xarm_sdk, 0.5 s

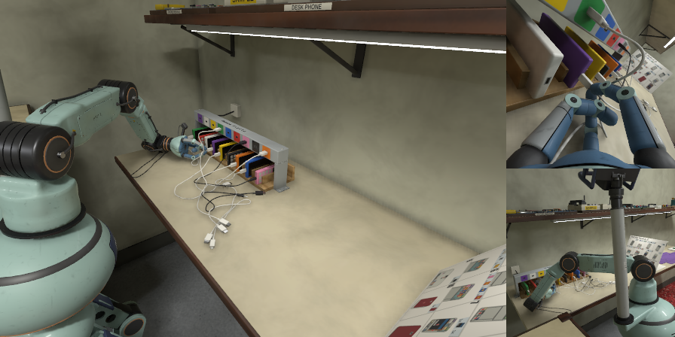R 526 259 49, 59 -81 -3, -80 -59 9, 13, tips 0 29 103, 4 5 143, -6 5 144. Base. Camera 1 -731 536, 55 69 -46, 79 -62 1
arm.set_servo_cartesian([525.6, 258.9, 49.1, 110.9, -84.6, 15.3])
arm.set_gripper_position(76)
arm.move_thumb(0.0, 28.7, 102.7)
arm.move_index(4.4, 5.2, 142.9)
arm.move_middle(-5.9, 4.6, 143.5)
base.move(0.0, 0.0, 0.0)

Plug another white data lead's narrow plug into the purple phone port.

arm.set_servo_cartesian([524.0, 253.7, 49.1, 112.2, -84.7, 14.5])
arm.set_gripper_position(103)
arm.move_thumb(0.0, 29.6, 102.5)
arm.move_index(-8.8, -5.0, 133.0)
arm.move_middle(10.0, -5.1, 133.0)
base.move(0.2, 0.0, 0.0)
